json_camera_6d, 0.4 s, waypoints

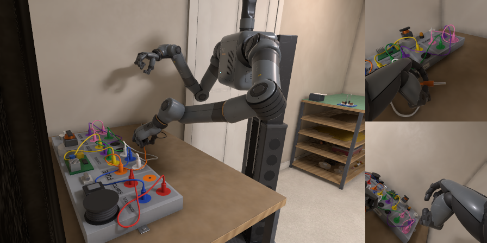R -203 -251 1098, -35 92 -20, -50 -36 -79, 9, tips 17 29 108, 26 64 109, 6 44 75, -13 40 67. L -164 101 948, -10 75 65, 95 -13 29, 1, tips 16 -33 107, 25 -56 108, 6 -45 63, -14 -43 56. Base. Camera 408, 4 -96 -28
{"right": {"position": [-0.203, -0.251, 1.098], "rotation": [0.794, 0.171, -0.584, -0.500, -0.364, -0.786], "gripper": 0.009, "thumb": [0.017, 0.029, 0.108], "index": [0.026, 0.064, 0.109], "middle": [0.006, 0.044, 0.075], "ring": [-0.013, 0.040, 0.067]}, "left": {"position": [-0.164, 0.101, 0.948], "rotation": [-0.305, -0.643, 0.702, 0.948, -0.130, 0.292], "gripper": 0.001, "thumb": [0.016, -0.033, 0.107], "index": [0.025, -0.056, 0.108], "middle": [0.006, -0.045, 0.063], "ring": [-0.014, -0.043, 0.056]}, "base": [0.000, 0.000, 0.000]}

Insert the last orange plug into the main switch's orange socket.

{"right": {"position": [-0.202, -0.251, 1.098], "rotation": [0.793, 0.177, -0.583, -0.499, -0.359, -0.789], "gripper": 0.010, "thumb": [0.017, 0.029, 0.108], "index": [0.025, 0.064, 0.109], "middle": [0.006, 0.044, 0.075], "ring": [-0.013, 0.039, 0.067]}, "left": {"position": [-0.161, 0.063, 0.900], "rotation": [-0.068, -0.577, 0.814, 0.970, 0.152, 0.188], "gripper": 0.001, "thumb": [0.019, -0.043, 0.103], "index": [0.024, -0.047, 0.103], "middle": [0.006, -0.045, 0.063], "ring": [-0.013, -0.043, 0.056]}, "base": [0.000, 0.000, 0.000]}
